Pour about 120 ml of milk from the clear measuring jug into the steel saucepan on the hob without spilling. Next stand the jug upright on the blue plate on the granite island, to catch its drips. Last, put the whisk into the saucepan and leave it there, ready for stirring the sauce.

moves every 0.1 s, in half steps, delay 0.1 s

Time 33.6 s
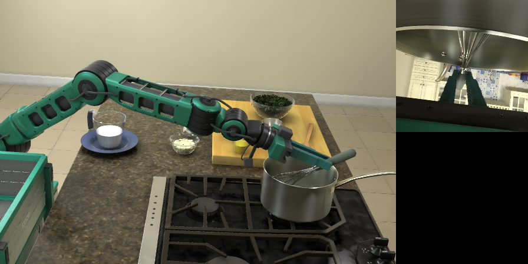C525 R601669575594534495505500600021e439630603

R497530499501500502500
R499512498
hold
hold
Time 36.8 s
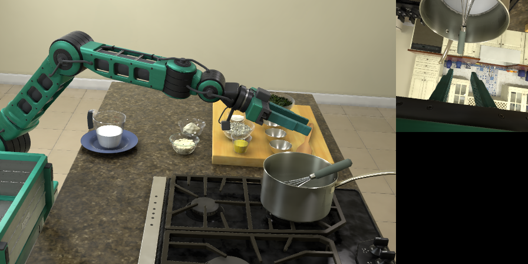C525 R584642580594534495505500600044e421611609

R488478502
hold
hold
hold
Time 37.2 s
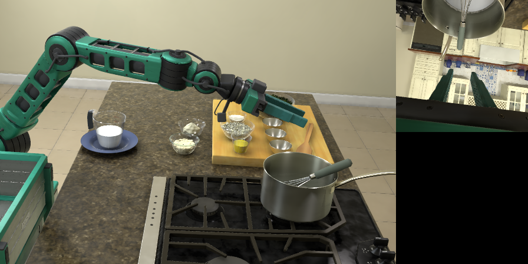C525 R581638581594535495505500600044e418608610

hold
hold
hold
hold
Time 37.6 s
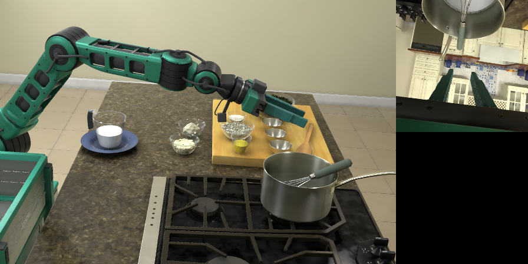C525 R581638581594535495505500600044e418609610

hold
hold
hold
hold
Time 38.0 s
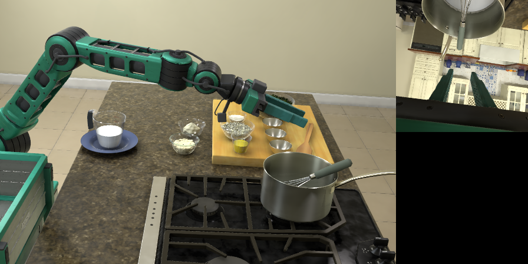C525 R582638581594535495505500600044e418609610

hold
hold
hold
hold
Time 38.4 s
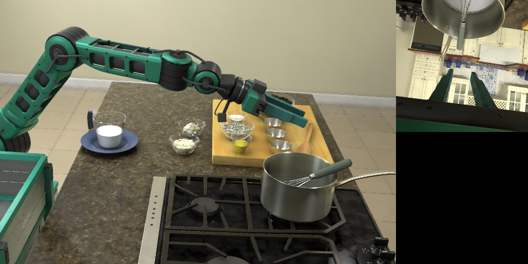C525 R582638581594535495505500600044e418609610

done
